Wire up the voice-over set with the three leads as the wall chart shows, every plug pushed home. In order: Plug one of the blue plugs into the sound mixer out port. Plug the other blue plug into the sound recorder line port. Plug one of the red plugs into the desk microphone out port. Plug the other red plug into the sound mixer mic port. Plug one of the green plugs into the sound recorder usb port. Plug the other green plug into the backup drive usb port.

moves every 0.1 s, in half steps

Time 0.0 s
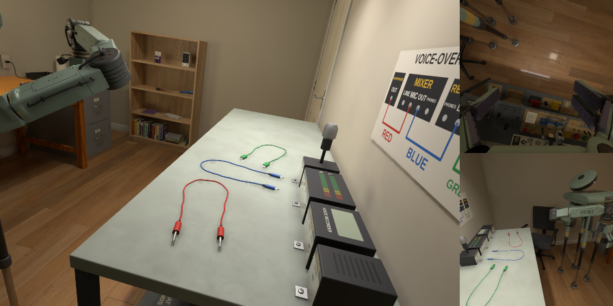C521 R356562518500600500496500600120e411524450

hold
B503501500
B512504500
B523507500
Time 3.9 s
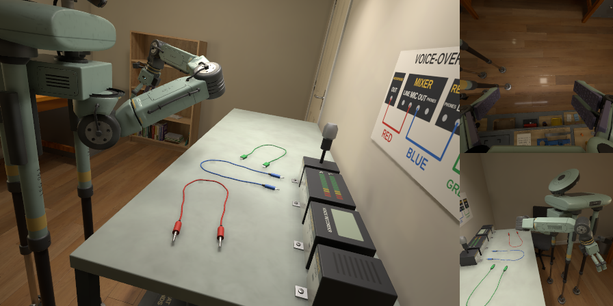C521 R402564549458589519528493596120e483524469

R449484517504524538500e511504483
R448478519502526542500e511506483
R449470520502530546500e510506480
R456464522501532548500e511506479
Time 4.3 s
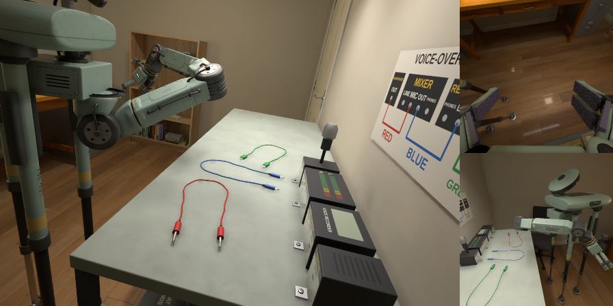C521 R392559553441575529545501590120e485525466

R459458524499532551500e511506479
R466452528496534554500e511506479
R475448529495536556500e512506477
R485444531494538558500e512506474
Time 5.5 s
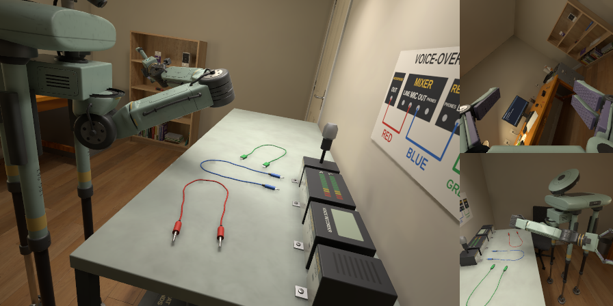C521 R404525573450488586536587533120e490526450

R613476512496546571500e507506474
R625484503498546570500e507506474
R633496492502548568500e505500473
R641508478503550566500e503500473
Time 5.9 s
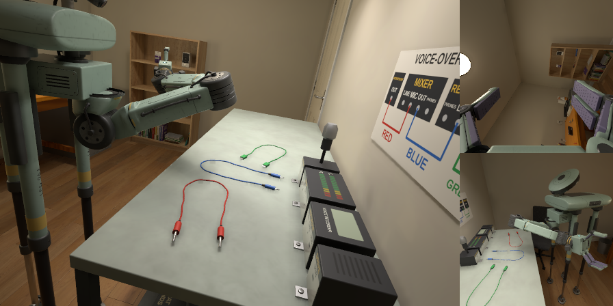C521 R431523572492473596497596527120e491528444

R642518462506550563500e503504473
R643526449509552560500e503504476
R642536431511556557500e502502478
R640542413514558553500e500500474
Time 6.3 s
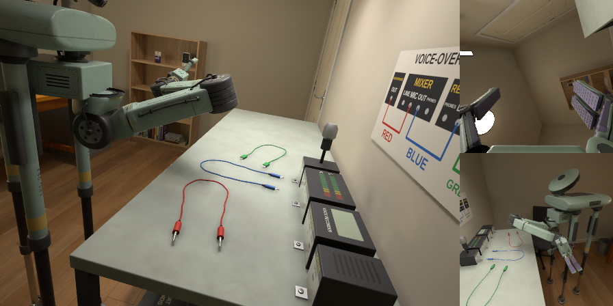C521 R461529559540473588469586540120e492529437

R657546386512568548500e498500461
R682546357503580540500e494494435
R692536342489584529500e488492410
R671520348476574520500e479490402
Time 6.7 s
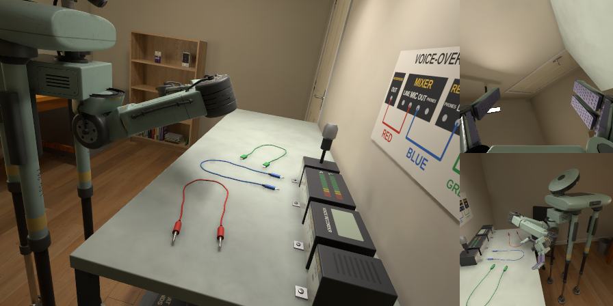C521 R498538528584489553476579556120e491528422

R648514352469564519500e473490400
R627512346468556520500e463488401
R605512344469550523500e456488404
R584512340471548527500e452488411
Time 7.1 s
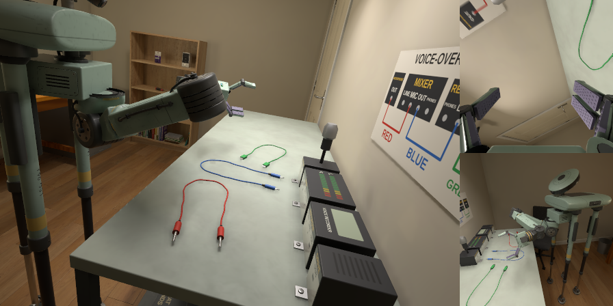C521 R523541495598512516482588545120e483526400

R566512338475546529500e448488418
R545512346481540530500e444488424
R532514348486538534500e442492428
R522524353499540539500e443496436
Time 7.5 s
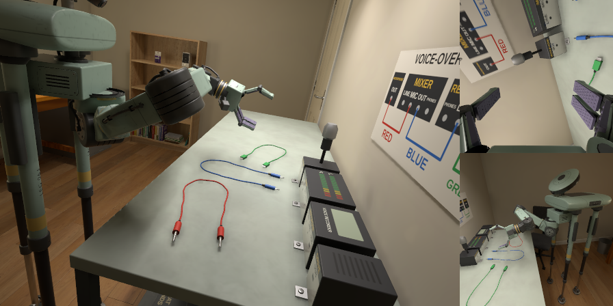C521 R532544461592535485474587541120e471525383

R514538369517544544500e454500450
R506548400534546543500e471504467
R502552426543550541500e487508480
R496554443547552539500e495510490
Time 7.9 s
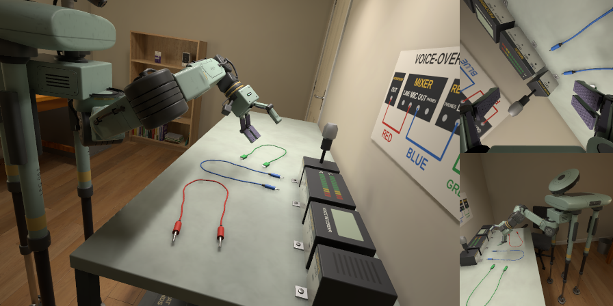C521 R532554441568567470469563571120e463526374

R491550461547550534500e498512492
R486544470544550532500e500512493
R484536476539548532500e502510497
R483530482536546530500e500510496
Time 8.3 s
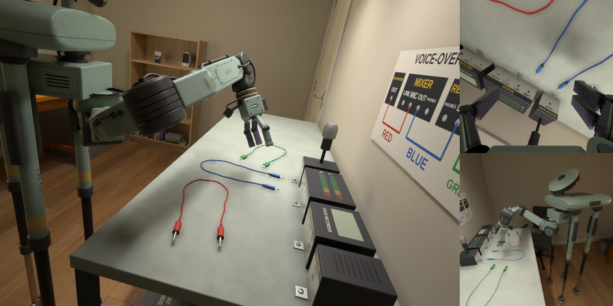C521 R529563435539589476489531595120e463529372

R481524486532544527500e499510494
R483516489527540524500e499508494
R484512492526536523500e500508496
R484508495522532521500e500508496
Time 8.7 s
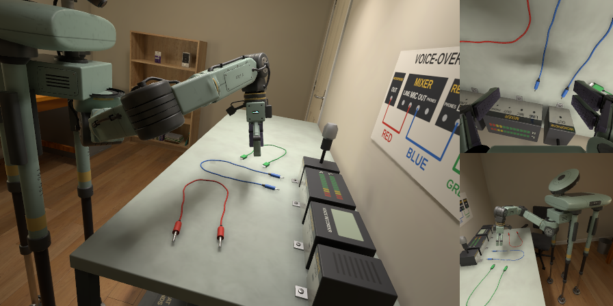C521 R525567433517598487514511598120e463531371

R487506499519528519500e500508496
R489504498515526517500e502510497
R491502499514522516500e499506497
R493500500511516512500
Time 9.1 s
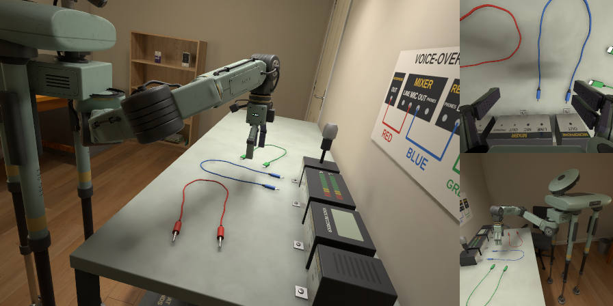C521 R523567433504600496530502595120e463532370

R493500500509512508500
R496500500506510506500
R498500499502506504500
hold
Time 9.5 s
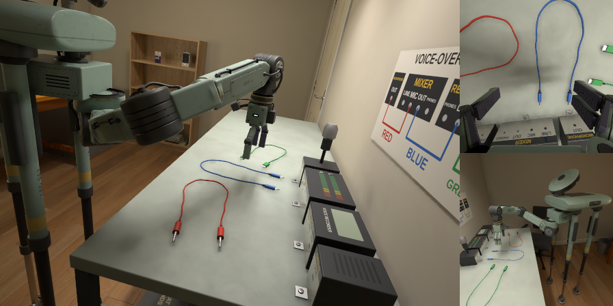C521 R522567433500600500536500593120e463533370

hold
R507506500500500500460
R517512496500500500460
R530522493500500500460
R540532492500502500460
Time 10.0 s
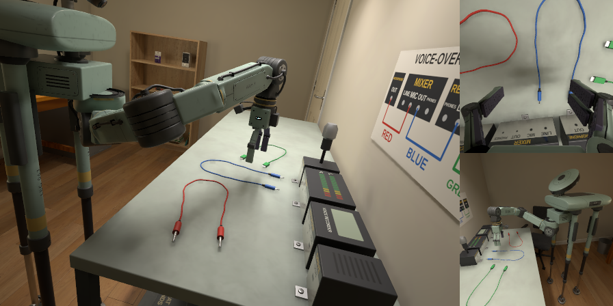C521 R526570432500600500536500593107e464535371

R546538491500502500460
R546534491500502500460e516516508
R535526494500500500460e512508507
R520516494500500500460
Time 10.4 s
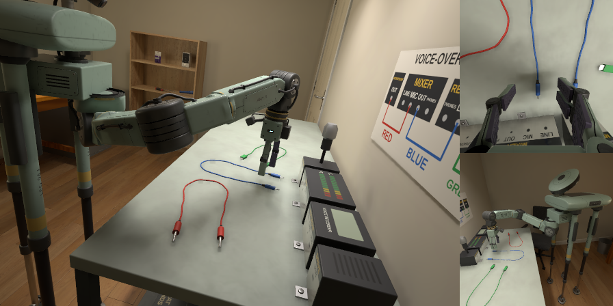C521 R535577430499600500537500593071e469538373

R511508497499500497461
R507504500
R504504500
hold
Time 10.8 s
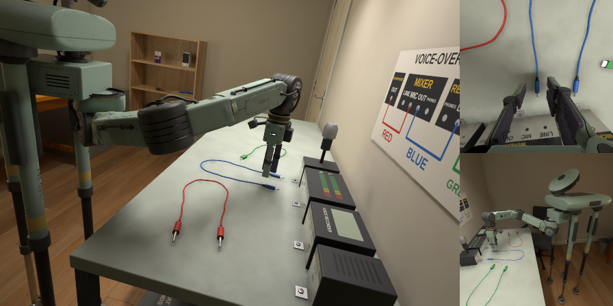C521 R536578430500600500537500593034e469539373

R501500498
hold
hold
hold
R502510501
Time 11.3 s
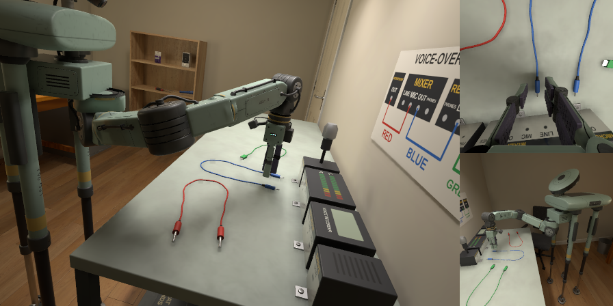C521 R537578429500600500537500593032e469539373

R504522500
R507536500
R508544498500498500500
R506542499
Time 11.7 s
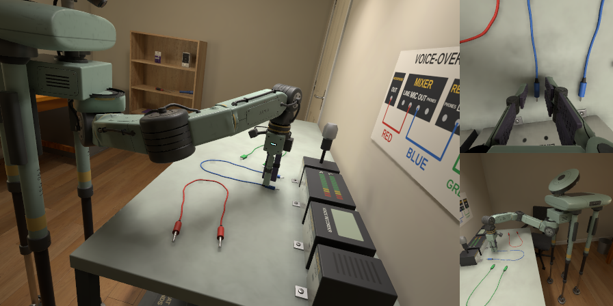C521 R538586429500600500536500593032e470542372

R503532499
R500518500
hold
R500500500
R500498500500500500468
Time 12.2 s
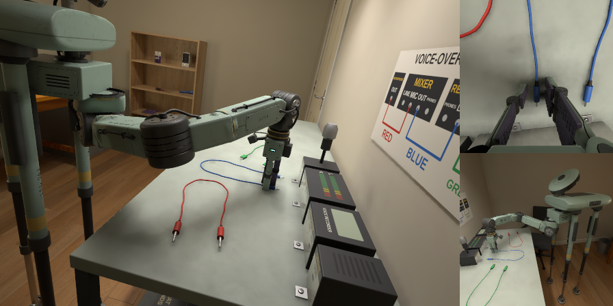C521 R538590429500600500536500593032e470545372

R500500500
hold
hold
hold
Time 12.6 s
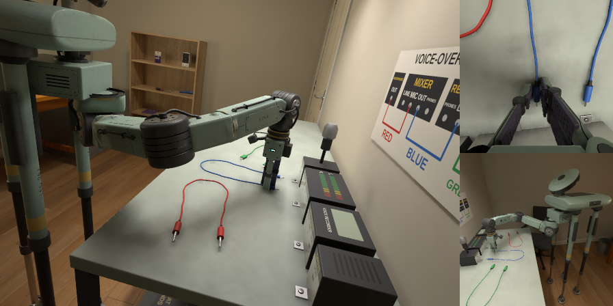C521 R538590429500600500536500593012e470545372

hold
hold
hold
hold
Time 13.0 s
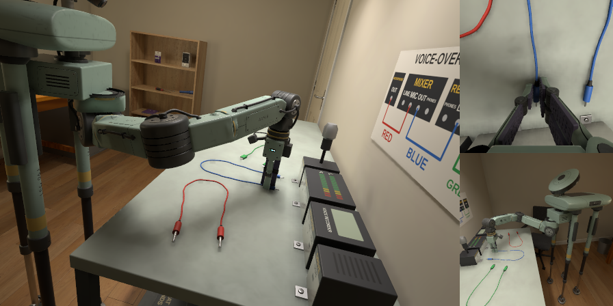C521 R538590429500600500536500593011e470545372

hold
R501488498e497490501
R500474493e494480501
R498456485500498500500e491476499
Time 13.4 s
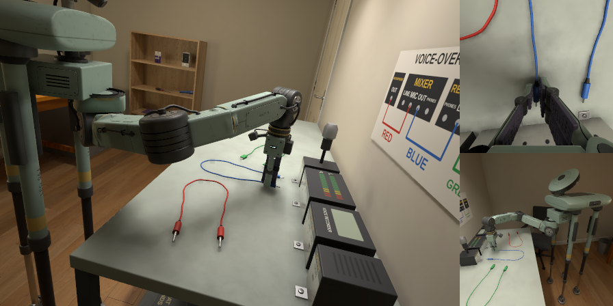C521 R538586428500600500536500593011e470543372

R498446473500496500500e488476497
R495454447500490500500e476482485
R495474426500484500500
R502494414502482501500e468498473
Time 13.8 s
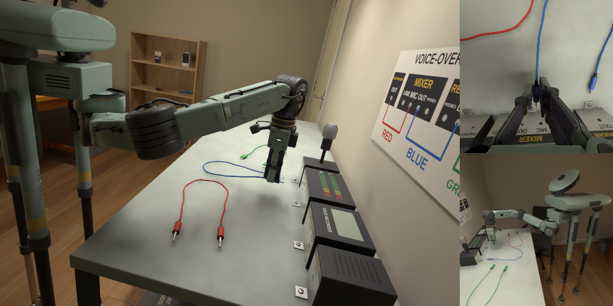C521 R537578416501600500528500596011e465540369

R514510421499484502500e473486483
R530514448e497490501
R542512474498496499500e519500514
R533508492e519502514
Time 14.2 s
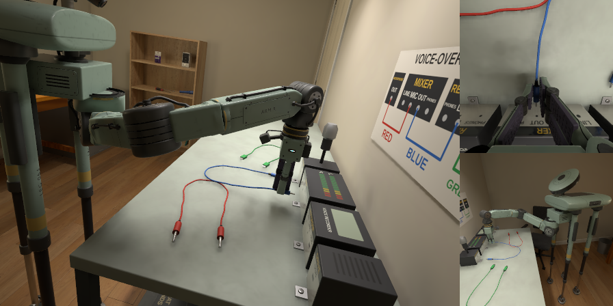C521 R543580406499600500522500598011e464539368

R518504497
R507498500
R504498500
hold
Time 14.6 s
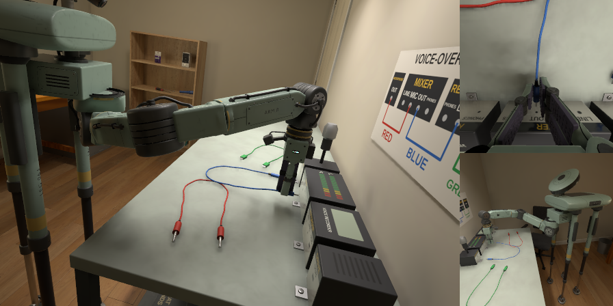C521 R545581406500600500522500598011e465539369

hold
hold
R507500500
R515502498
R518502497
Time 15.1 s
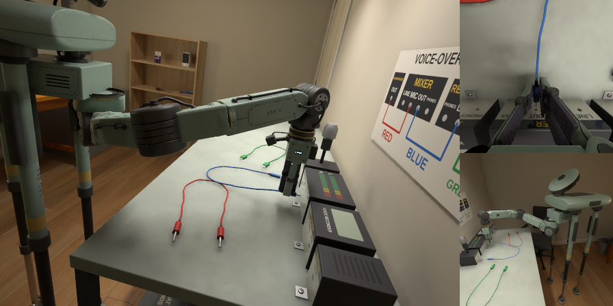C521 R547581406500600500522500598011e466539370

R519500496
R519500496
R521500497
R522502495
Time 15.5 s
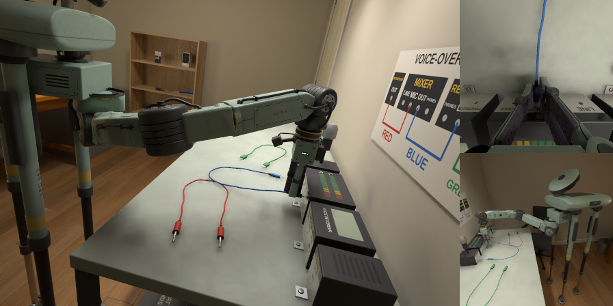C521 R551580405499600500522500598011e469540373

R522502495
R519502496
hold
hold
R504502500
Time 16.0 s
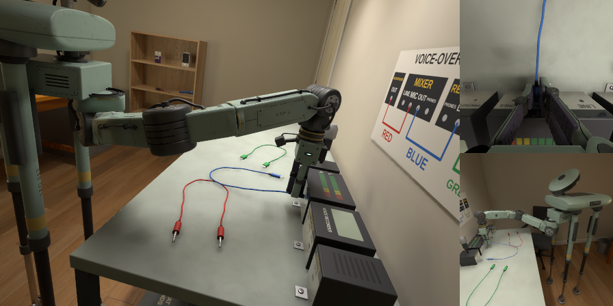C521 R552580405498600500522500598011e471540374

R497502501
hold
R497500501
hold
hold
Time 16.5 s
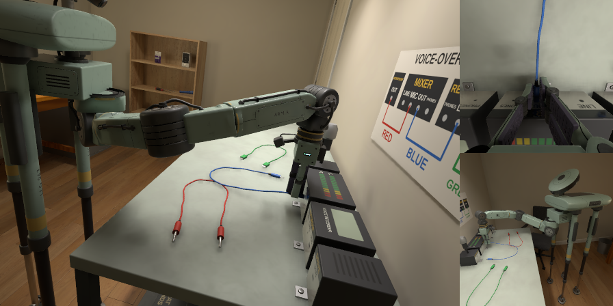C521 R552581405500600500522500598011e470540373

R499500502502500501521
R500500500
R500500500500500500500
hold
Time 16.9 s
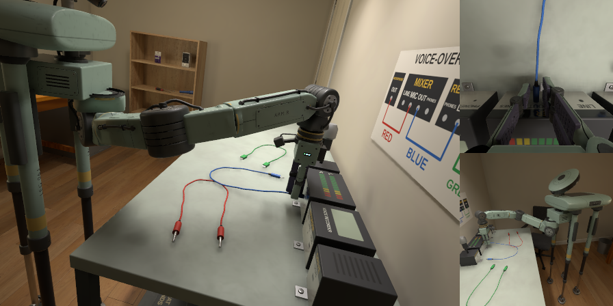C521 R552581405500600500522500598023e470540373

hold
hold
hold
hold
R492492502e494488498
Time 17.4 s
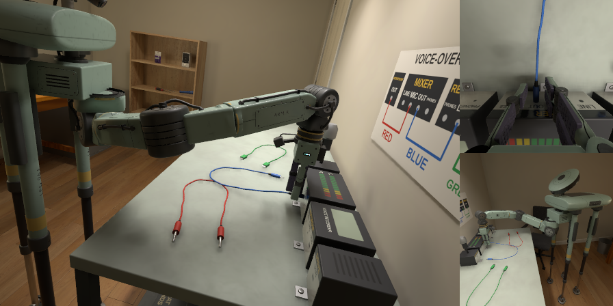C521 R552581405500600500522500598032e470540373

R482480505
R467464515
R460458529
R468468555500502500500
